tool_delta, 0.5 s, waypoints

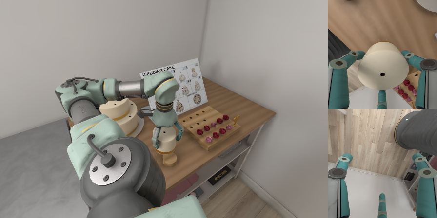R 460 254 -294, 0 100 0, -34 0 94, 142, tips 0 -82 147, 71 41 147, -71 41 147. L 3 475 439, 0 100 0, -45 0 89, 91, tips 0 56 147, 45 -26 147, -45 -26 147. Base. Head 70 37. Camera 612, 0 60 80, 100 0 0

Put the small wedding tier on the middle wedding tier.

R500500500 L546601416499501505485t500491500i487507499m512508499 B500500500 E499500
